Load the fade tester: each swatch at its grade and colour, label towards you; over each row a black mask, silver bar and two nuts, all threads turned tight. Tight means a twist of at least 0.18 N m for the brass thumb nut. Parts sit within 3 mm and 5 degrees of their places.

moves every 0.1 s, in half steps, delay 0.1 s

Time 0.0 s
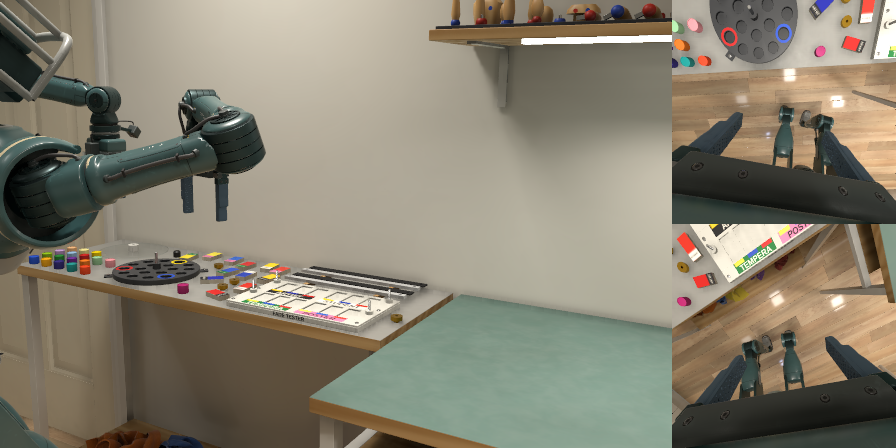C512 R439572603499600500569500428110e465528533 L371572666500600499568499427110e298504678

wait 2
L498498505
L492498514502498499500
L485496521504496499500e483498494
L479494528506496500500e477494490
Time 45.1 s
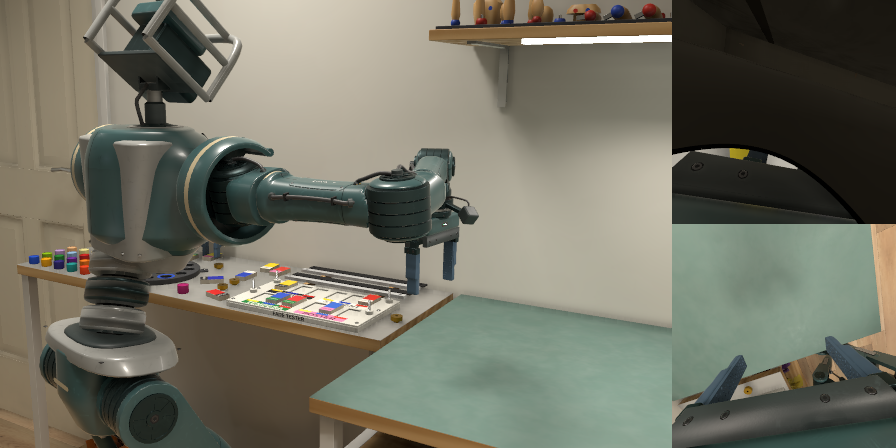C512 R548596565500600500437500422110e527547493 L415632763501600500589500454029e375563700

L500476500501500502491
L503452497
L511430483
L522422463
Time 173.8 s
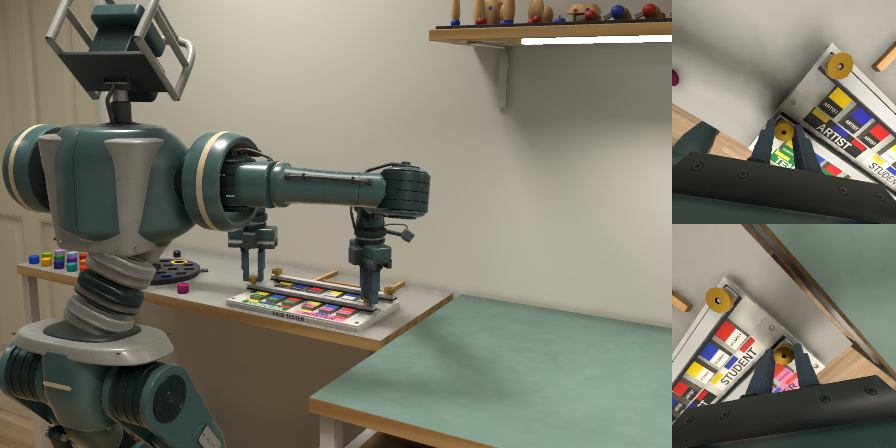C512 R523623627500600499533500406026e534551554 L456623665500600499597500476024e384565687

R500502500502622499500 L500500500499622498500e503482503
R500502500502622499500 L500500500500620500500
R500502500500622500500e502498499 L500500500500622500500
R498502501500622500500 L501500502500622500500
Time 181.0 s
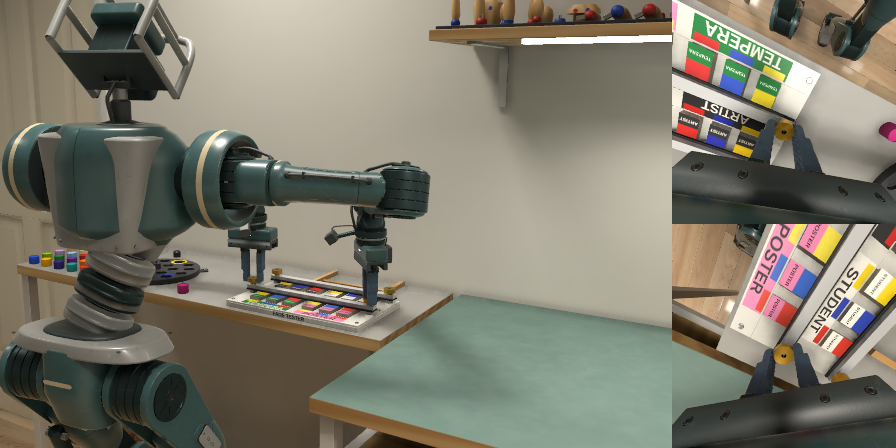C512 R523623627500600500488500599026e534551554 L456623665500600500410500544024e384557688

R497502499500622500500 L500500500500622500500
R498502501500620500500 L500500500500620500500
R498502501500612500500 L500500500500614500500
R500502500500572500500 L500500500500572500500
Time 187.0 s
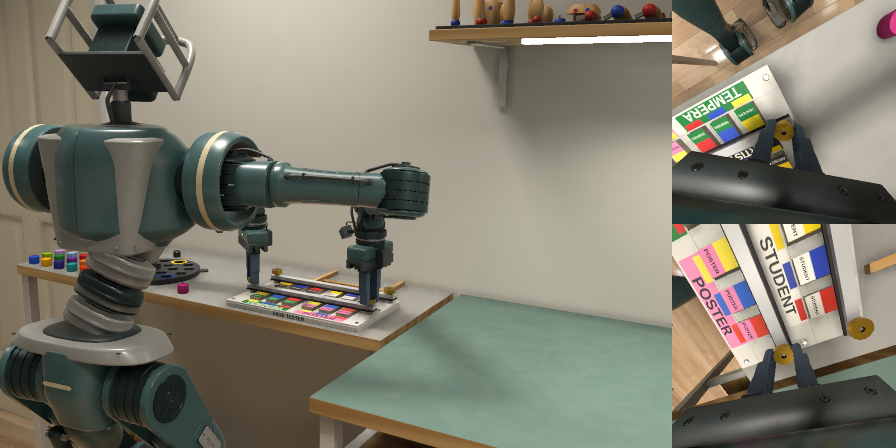C512 R523623627499600500570501571024e534551554 L456623665500600499479501598024e385556688

R500500500500528500500
hold
hold
R500500500500484500510 L502498499499484498510
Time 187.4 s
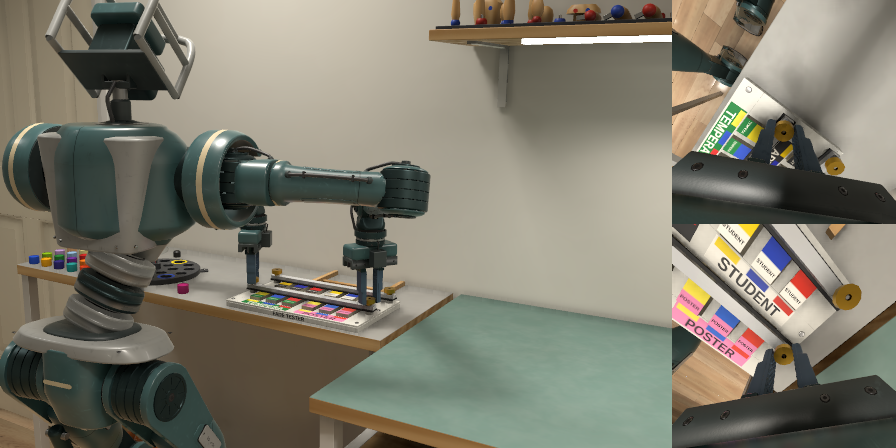C512 R523623627500600500589501545024e534550555 L456623665500600499510501599024e385555688

R499500498500462500509 L502498499499464498509
R499500498500428500500 L502500499500428500500e498500501
R499500498500398500500 L500502500500396500500
R500498500500382500500 L500500500500382500500
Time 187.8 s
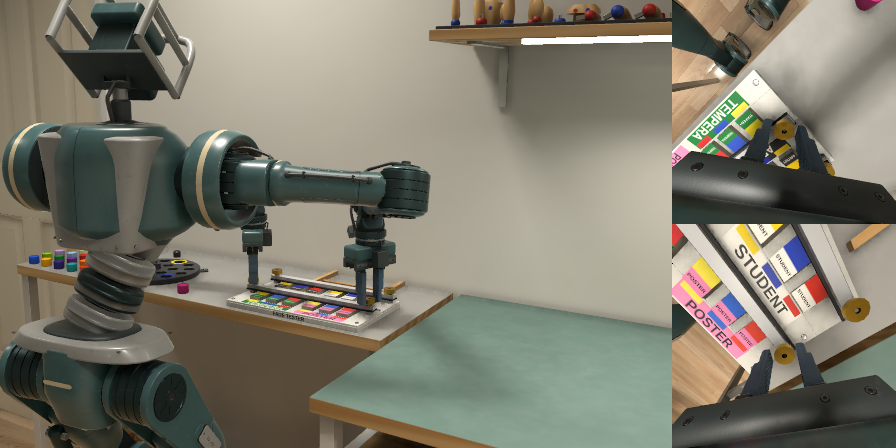C512 R523623626500600500573500569033e534551554 L456623664500600499482501598033e385555688

R499500498500378500500 L498500501500380500500e498502501
R499500498500378500500 L498500501500378500500
R499500498498378501500 L500500500500378500500
R498500501498380501500 L500500500500378500500e502504499
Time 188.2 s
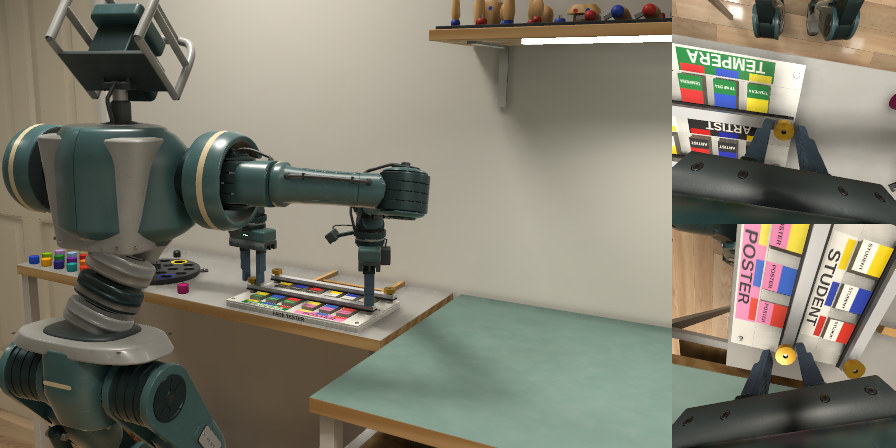C512 R523623626500600500494500600033e534551554 L456623665501600499413501549033e384556688

R498500501501378502500 L500500500498378501500
R499498498501378502500e502494499 L499500498498380501500
R499498498500378500500 L499500498501378502500
R500500500500378500500 L500500500501378502500
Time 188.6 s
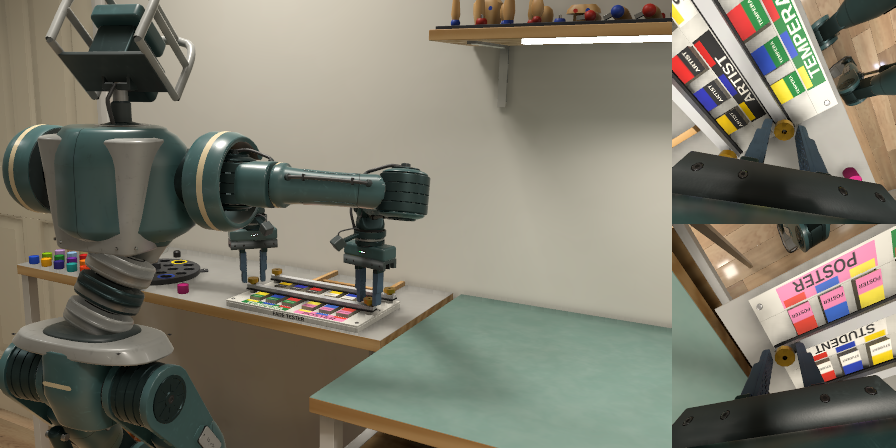C512 R522623626499600500418500558033e534551554 L456623664501600499407500463033e384558688

R499502498500380500500 L500502500500380500500
R499500498500378500500 L498500501500378500500e498506501
R499498498500378500500 L500500500500378500500
R500498500500378500500 L501498502500378500500
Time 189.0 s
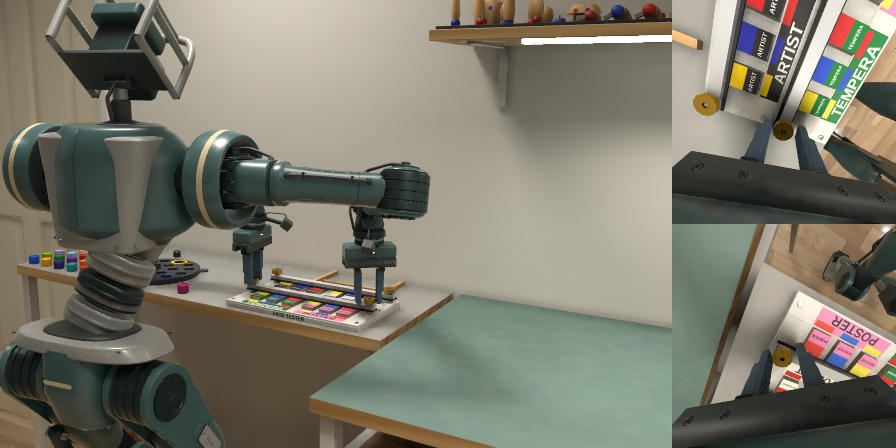C512 R522623626500600500404500473033e534551553 L456623664500600499470499405033e384560688

R498500501500380500500 L500500500500380500500e502506499
R497500499498378501500e501494502 L500500500500378500500e501500502
R499500496498378501500 L499500498500378500500
R499500496498378501500 L500498500500378500500
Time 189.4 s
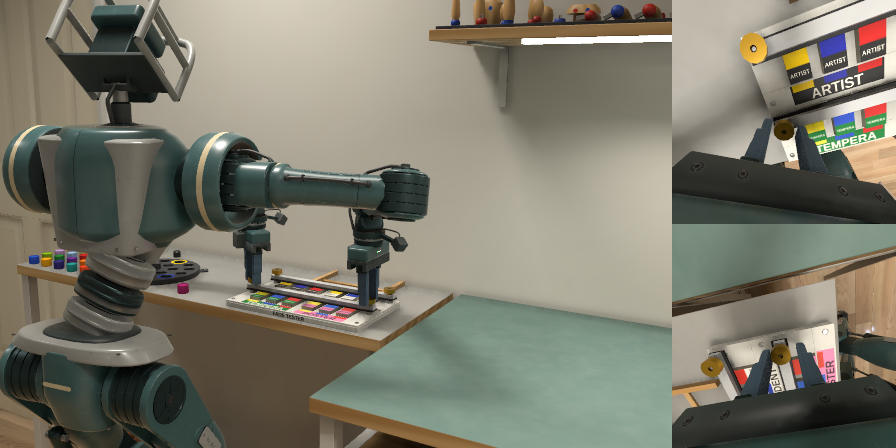C512 R522623626500600500461500408034e534551553 L456623665500600499556499417033e384561688

R499502496498380501500 L498502501500380500500
R499500496498380501500 L500500500500378500500
R499500496498378501500 L500500500500378500500
R499500498500378500500 L499500498500380500500e501510497
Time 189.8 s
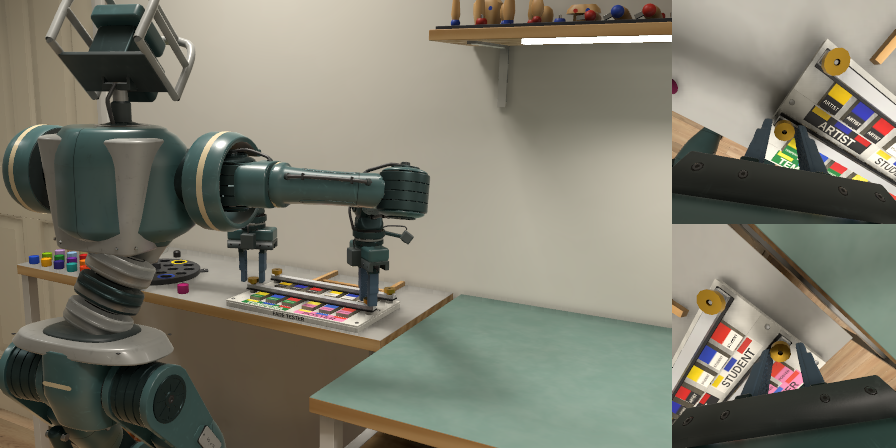C512 R522623625500600500547500412033e534551553 L456623665501600499600499492033e383564687

R500500500500390500467 L500500500500390500467
R500500500498444501500 L500500500500444500500
R500500500498508501500 L500502500500508500500
R498500501500566500500 L499500498500566500500
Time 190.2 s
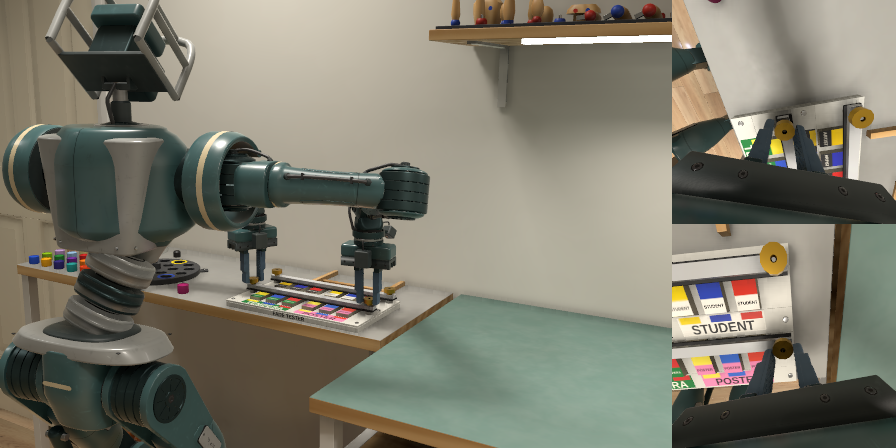C512 R522623625500600500593500463025e534551553 L456623665501600499582500558026e383566687

R501500502502602499500 L499500498500602500500
R503500501502618499500 L500500500500618500500e501480504
R504500499500624500500 L498500501500622500500
R507500495499624498500 L498500501500622500500
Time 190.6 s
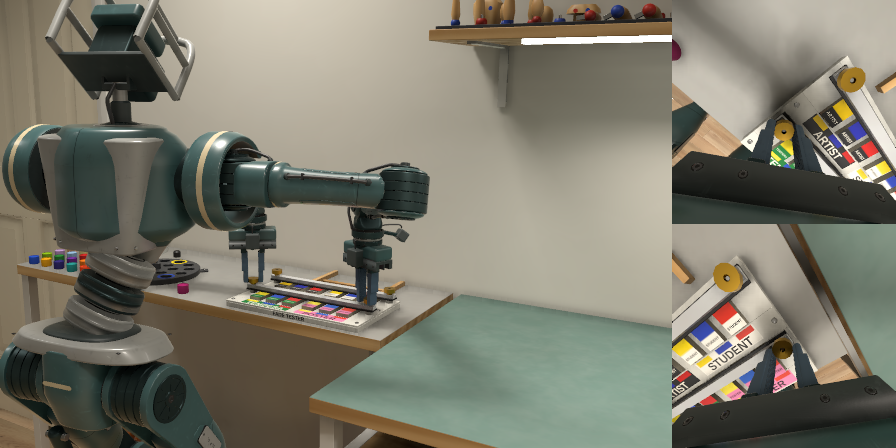C512 R521623625499600500553501415024e534551553 L456623665501600499600499498024e383564687

R508500493497622499500 L498500501500622500500
R509500490497624499500 L498500501500622500500
R508500486495626498500 L498500501500622500500e499486503
R506500483495624498500 L498500501500622500500
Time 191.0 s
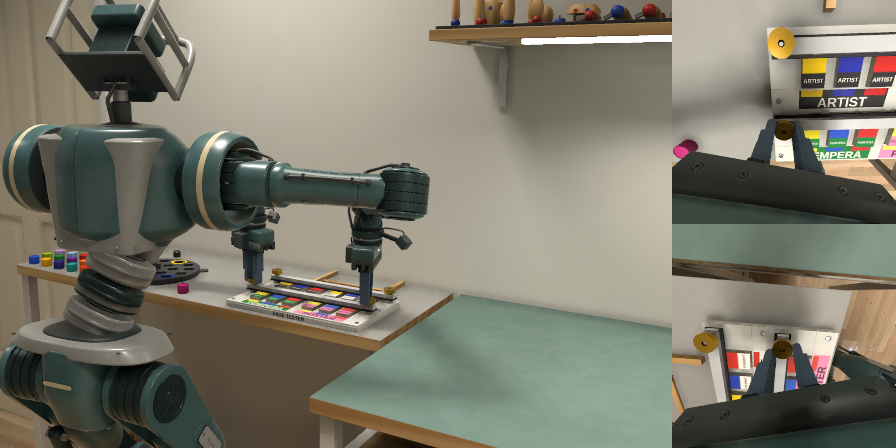C512 R521623627498600502467501405024e534551553 L456623665501600499561499421024e384562688

R505502479494624500500 L498500501500622500500
R500502478494624500500 L500500500500622500500e503486501
R496502480494624502500e500494500 L500498500500622500500e503488503
R493504483494622502500 L500498500500620500500
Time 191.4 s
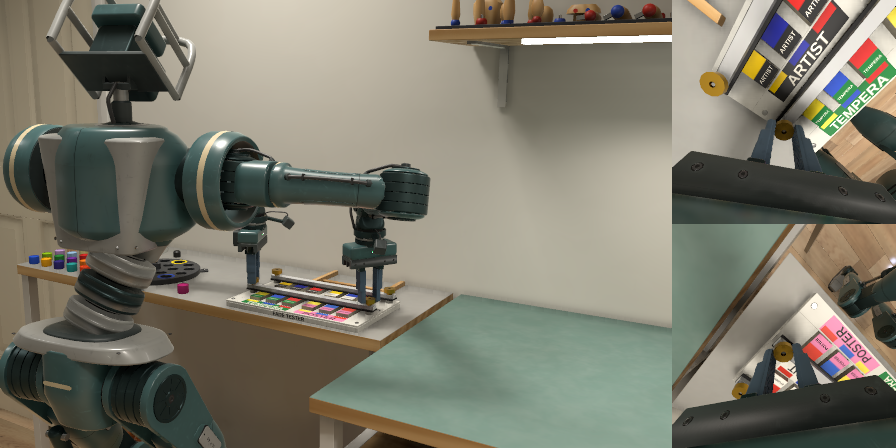C512 R523623627500600502406501467025e534551553 L456623665500600499476499403024e384559688

R492504484495622504500 L500498500499622498500
R492504484495622504500 L500498500499622498500e503486501
R492504484495622504500 L500498500500620500500
R492504486495622504500 L500498500502620499500
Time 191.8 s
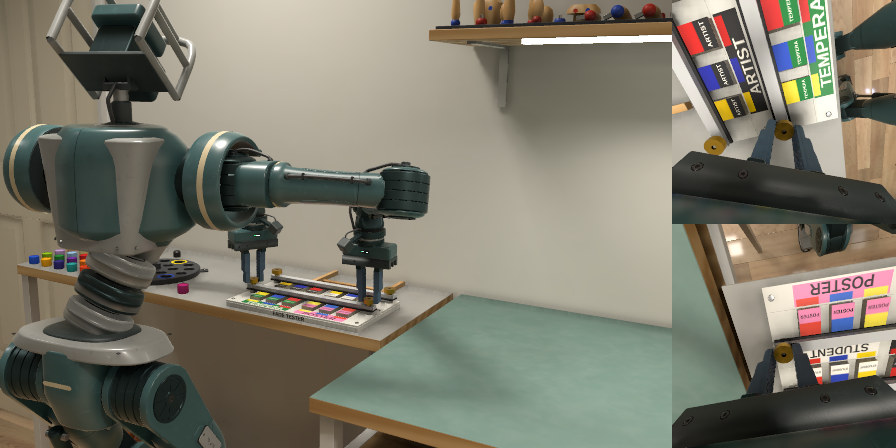C512 R523623627501600502415500553024e534551553 L456623665500600499409500458024e384558688

R492504486495622504500 L500498500501620497500
R492504486498624505500 L500498500499622498500
R492504486498622505500 L500498500499622498500e498492501
R492504486497622503500 L500498500501622497500
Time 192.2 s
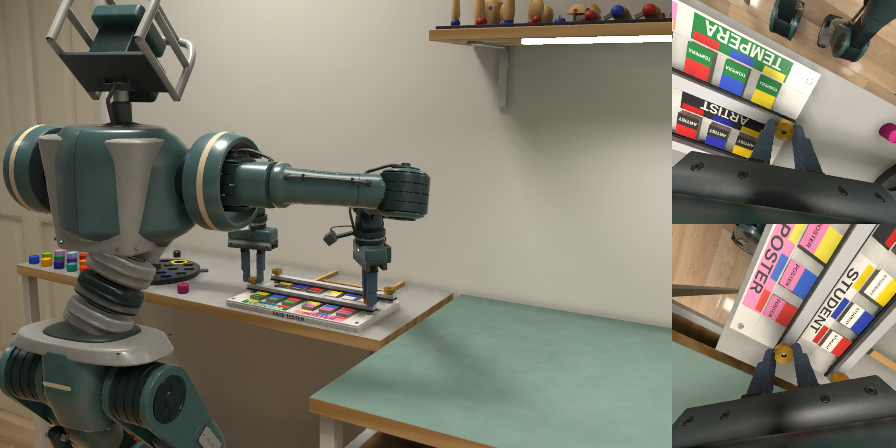C512 R523623627501600502488498599024e534551553 L456623665500600499410500544024e384557688

R492504486495622504500 L500498500501622497500
R492504486495622504500 L500498500499622498500
R492504486497614503500 L500498500500612500500e504488500
R492502486497572503500e501502497 L500498500500570500500
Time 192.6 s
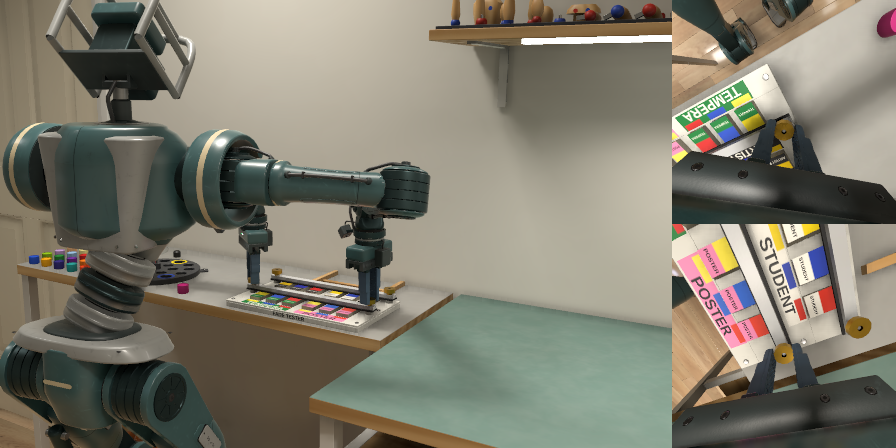C512 R523623627501600502570498572024e534551553 L456623665500600499479501598024e384556688

R492502486495528504500e502496499 L500498500500528500500
Re503494501
hold
hold
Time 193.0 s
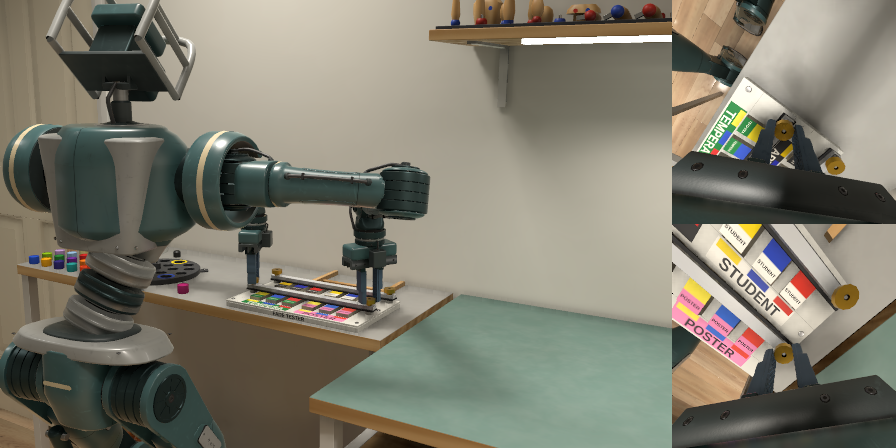C512 R523623627501600502589498546024e534551553 L456623665500600499511501599024e385554688

R493502488494484502510 L500498500500484500510
R493502488494464502509 L500498500500462500509
R495502493496432501500 L499500498500430500500
R497502499496402501500 L500502500500402500500
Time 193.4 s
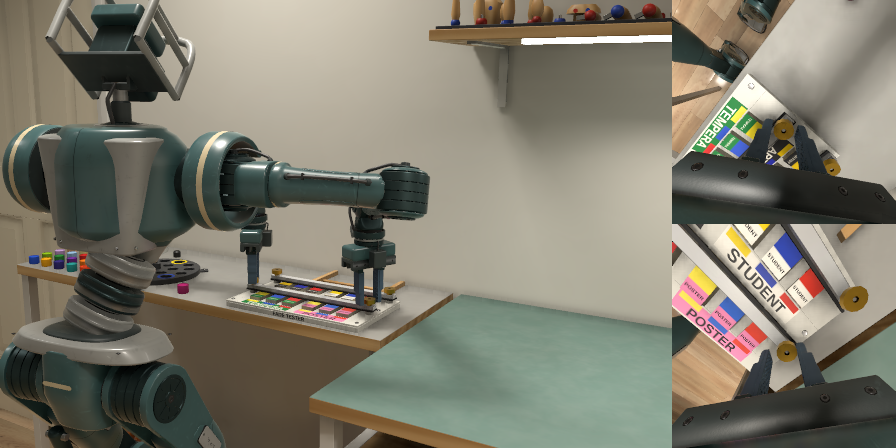C512 R522623625500600501583499556035e534551553 L456623665500600499498501600034e385554688

R497502499498388501500 L499500498500390500500
R497502499498384501500 L499500498500386500500
R497500499498384501500 L500500500500386500500
R499500498498384501500 L500500500500386500500e500502500
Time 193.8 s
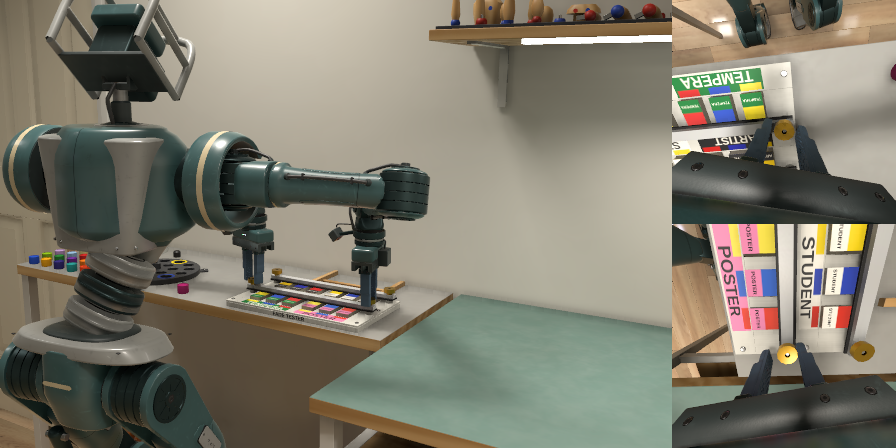C512 R522623626500600500521500598034e534551553 L456623664500600499429501570033e384556688

R500502500498386501500 L500500500500386500500
R501500502498386501500e503496503 L499500498500386500500
R501500502500386500500 L500500500500386500500
R501500502501386502500 L500500500501386502500
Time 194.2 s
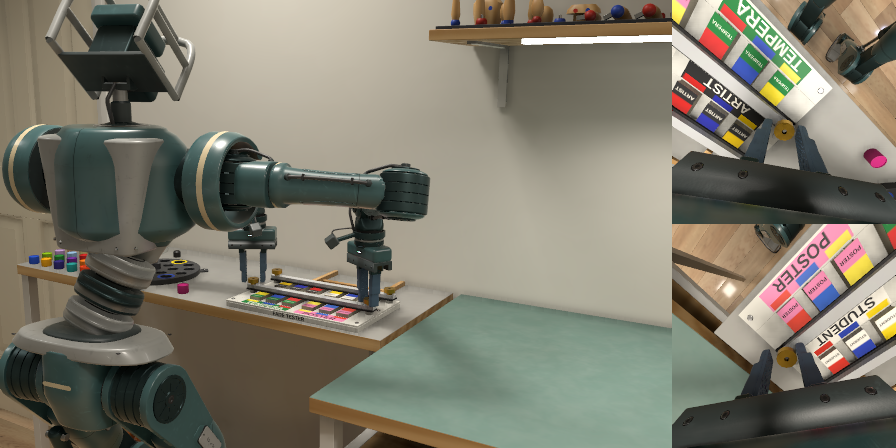C512 R522623625500600499441500580033e534551554 L456623664501600499400501494033e384557688

R500502500500386500500 L500500500501386502500e502504499
R501500502500384500500e503498501 L500500500500386500500
R501498502500386500500 L500500500500386500500
R501500504500386500500 L500500500500386500500
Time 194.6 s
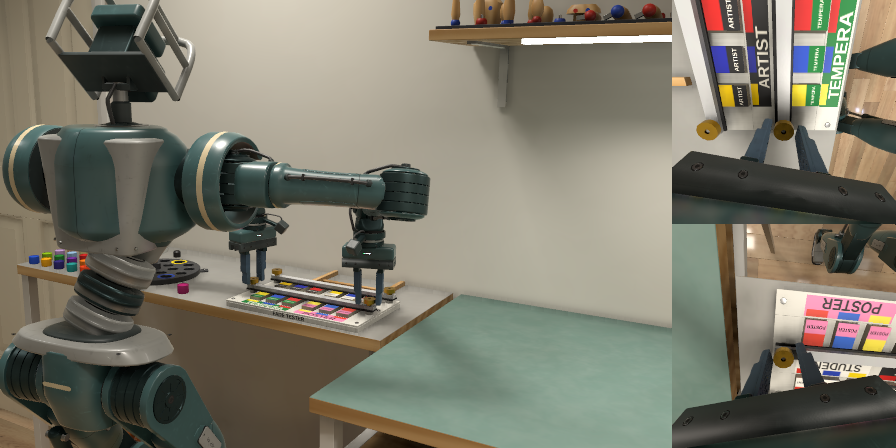C512 R522623626500600500400500509033e534551554 L456623664500600500438500422033e384558688

R503502501500386500500 L500502500500386500500
R503500501498386501500 L498500501500386500500
R500500500498386501500 L500500500500386500500e498504501
R499500503500396500467e501496502 L500500500500396500467e501498502
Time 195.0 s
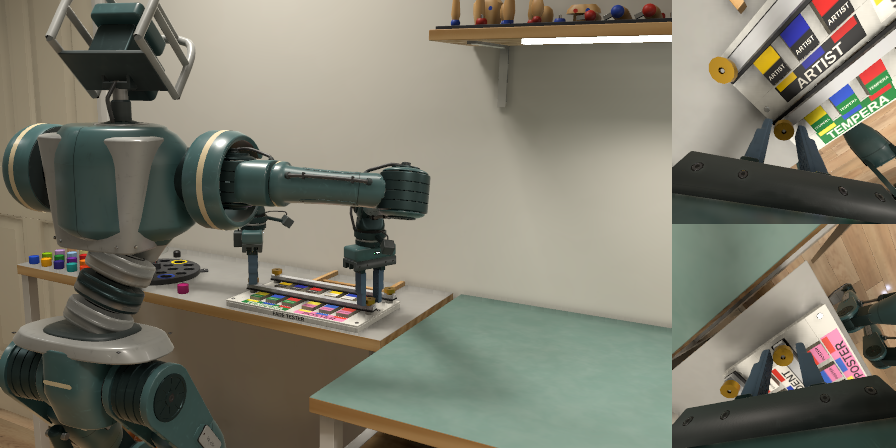C512 R523623626500600500426500432033e534551554 L456623665500600499517499401033e384561688

R501500502500448500500 L500500500500448500500
R501498502500508500500 L500498500500508500500
R499500498500562500500 L500500500500562500500
R499500498500594500500 L500500500500594500500
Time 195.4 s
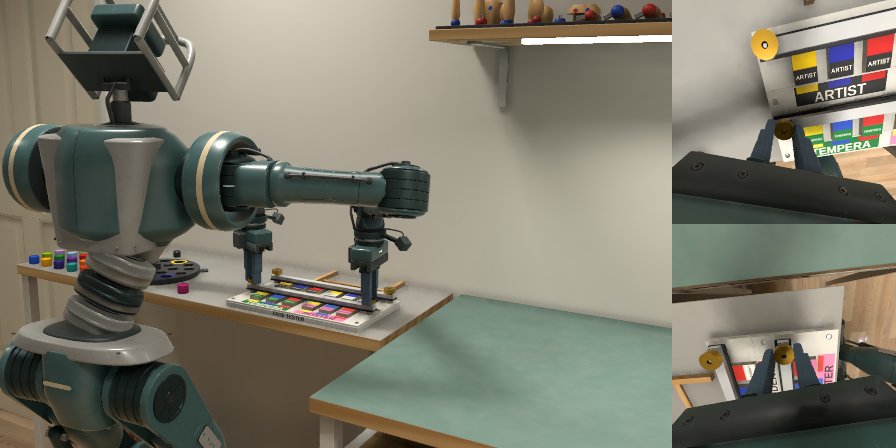C512 R523623627500600500458500409026e534551555 L456623664500600499553499415025e384561688

R499500498500606500500 L500500500500606500500
R499500498500610500500 L500500500500610500500
R499500498500610500500 L500500500500610500500
R499500498500610500500 L500500500500610500500e504486500
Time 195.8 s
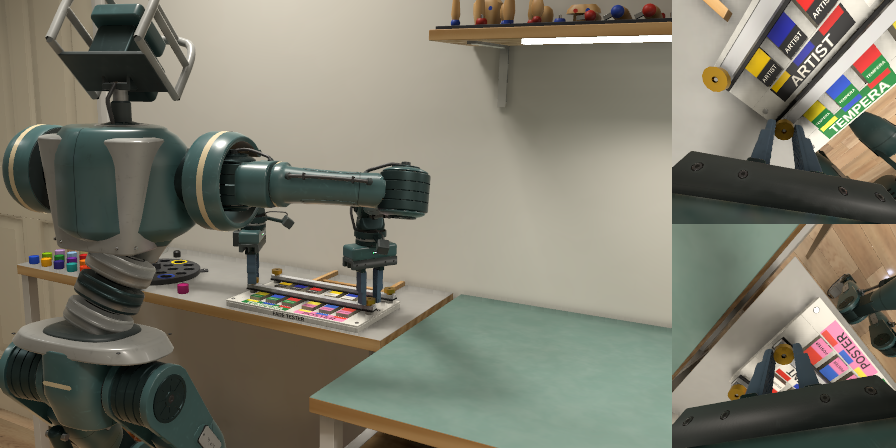C512 R523623627500600500408500461026e534551554 L456623665500600500483500402024e384560688

R499500498500610500500 L500500500500610500500
R499500498500610500500 L500500500500610500500
R499500498500610500500 L500500500500610500500
R499500498500612500500 L500500500500610500500
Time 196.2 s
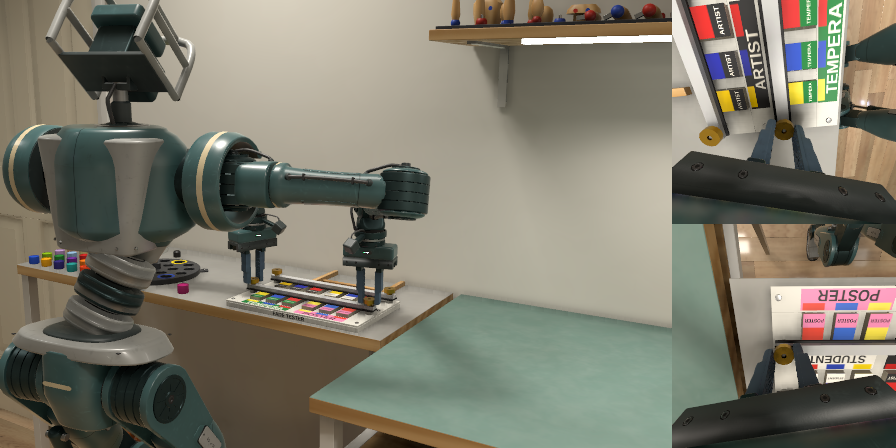C512 R523623627499600500408500539026e534551554 L456623665500600500417500445024e384558688

R499502498500610500500e501494502 L500500500500610500500e503492501
R499502498500602500500 L499500498500602500500
R499500498500566500500 L499500498500566500500
hold
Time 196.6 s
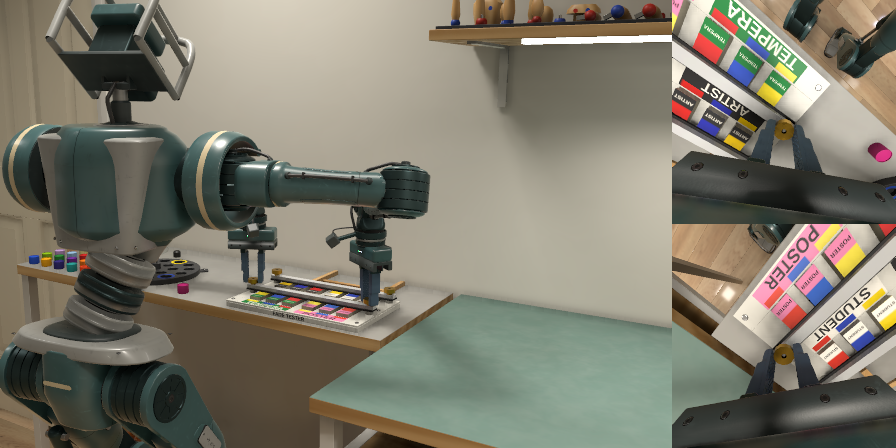C512 R523623627500600500464500593026e534551554 L456623665501600500402501520025e384557688

L499500498498506501500
hold
hold
R499500498500532500500 L500500500500508500500
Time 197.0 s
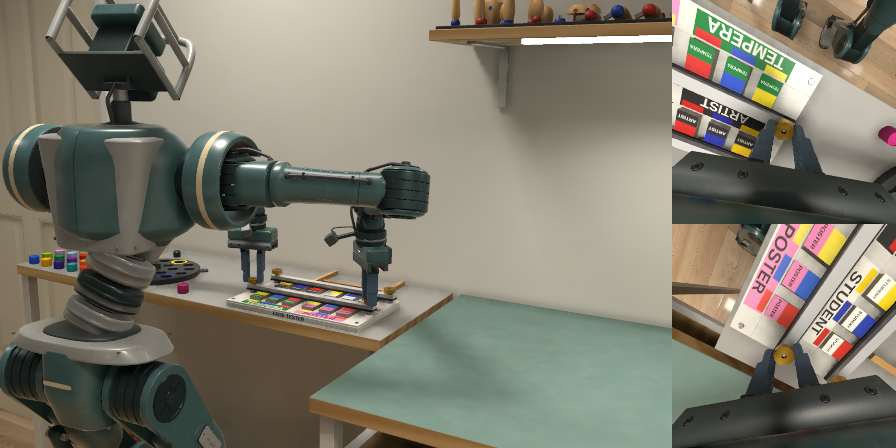C512 R523623627500600500474500596026e534551554 L456623665500600499405501531024e384557688

R499500498500564500500 L500500500500514500500
R502500499498576501500 L500500500500516500500
R502500499498572501500 L500500500500516500500
R502500499499548498500 L500500500500512500500
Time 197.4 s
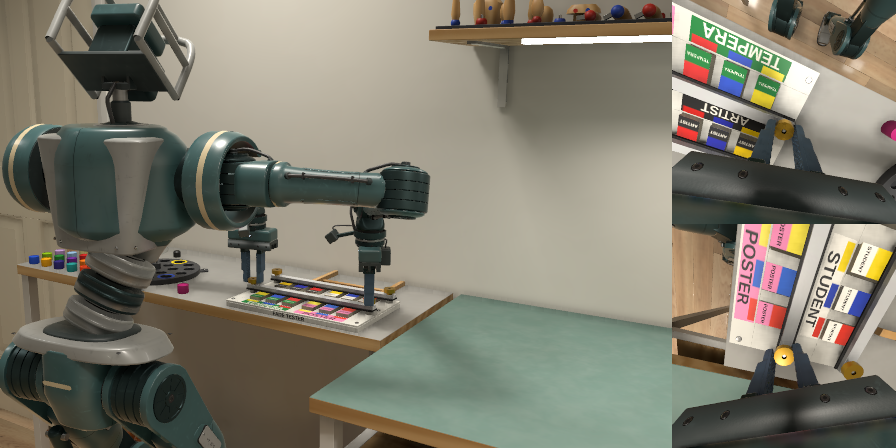C512 R522623627499600500510500599024e534551554 L456623665500600499407501538024e384557688

hold
hold
hold
R501500497500538500500
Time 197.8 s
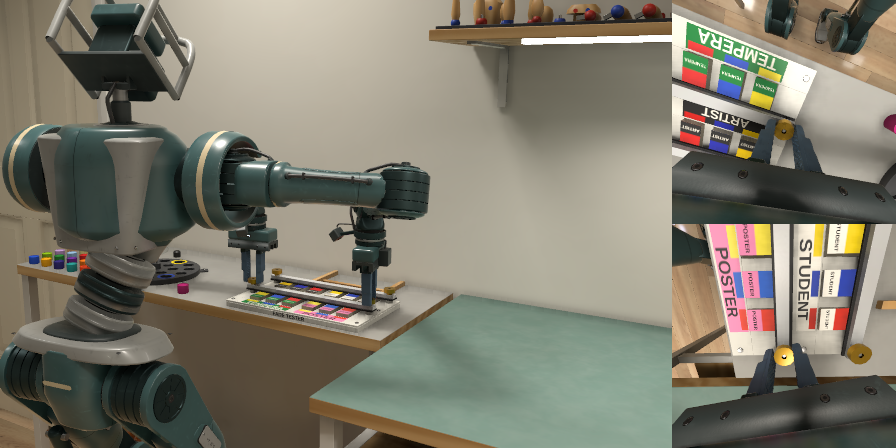C512 R522623627500600500531500595024e534551554 L456623665500600499409501542024e384557688

R501500497500572500500
R501500497500554500500
R501500497498520501500
hold
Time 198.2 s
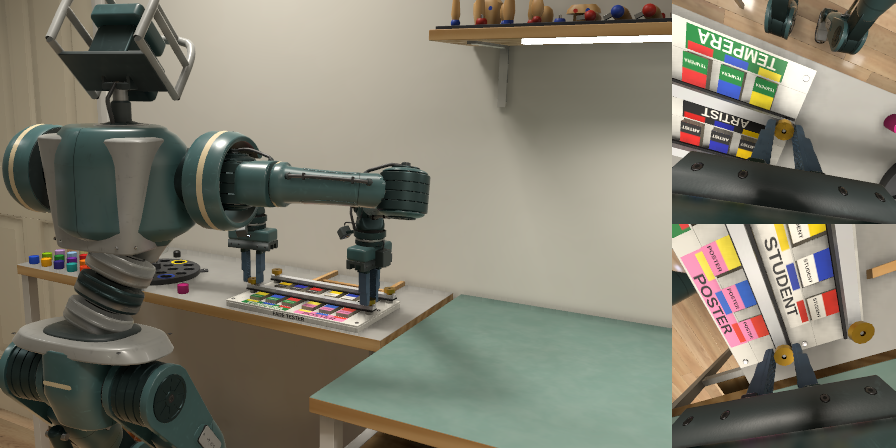C512 R522623627499600500560500580024e534551554 L456623665500600499409501542024e384557688

hold
R501500497500540500500
R501500497500572500500
R501500497498554501500
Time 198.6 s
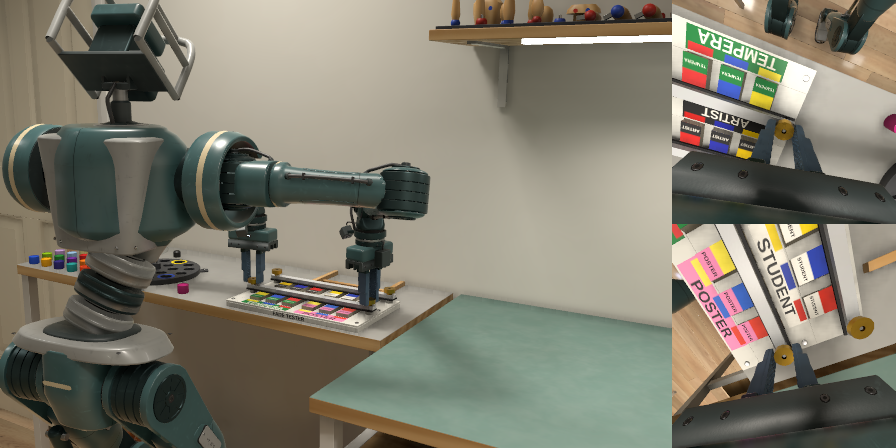C512 R523623627499600500569500572024e534551554 L456623665500600499409501542024e384557688

R501500497498520501500
hold
hold
R500500496498486501510
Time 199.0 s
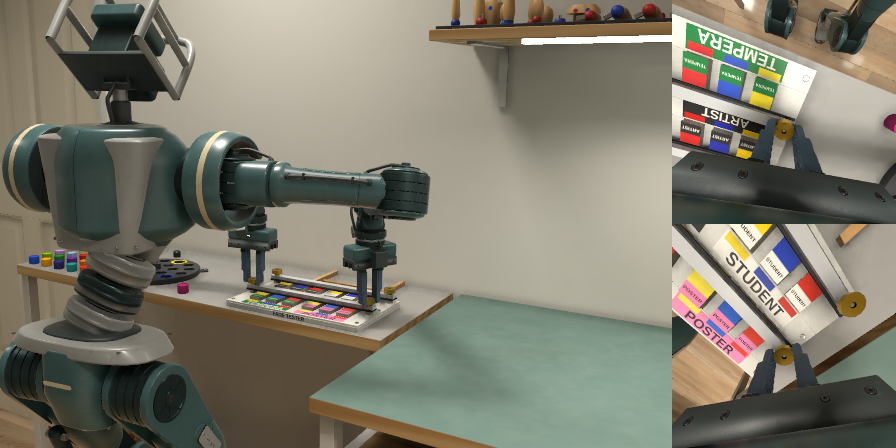C512 R523623627499600500584500554024e534551554 L456623665500600499409501542024e384557688

R500500496497466499509
R501500497500438500500
R501498502500414500500
R501500502500404500500
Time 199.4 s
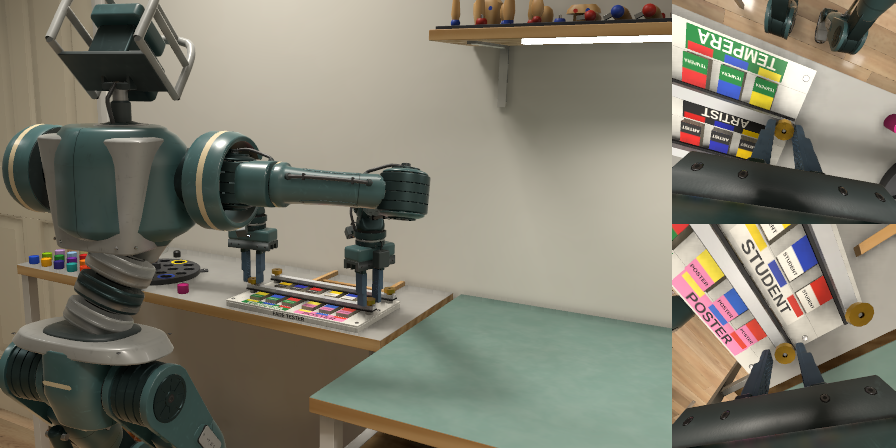C512 R523624626500600500569500572033e534551554 L456623665500600499409501542024e384557688

R498500501500404500500
R500500500500404500500e501494502 Le501500502
R501498502500404500500
R501498502500402500500
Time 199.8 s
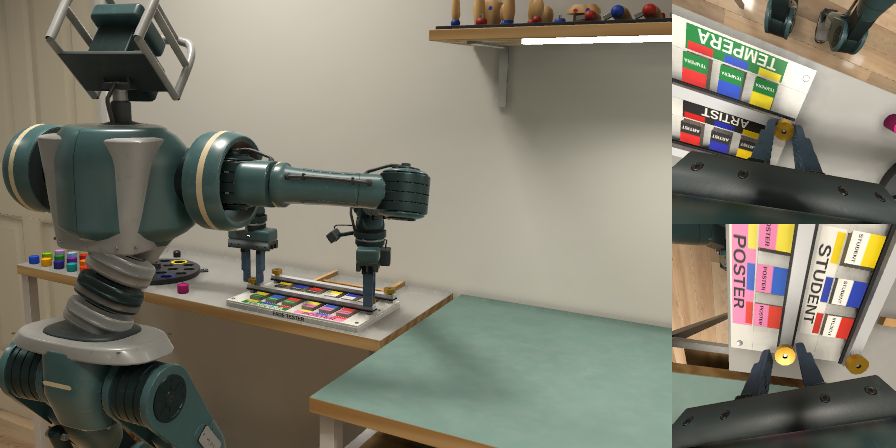C512 R523624626500600500505500600033e534551554 L456623665500600499409501542024e384557688

R499500498498412501467
R500500500500456500500
R500500500500502500500
R500500500500516500500
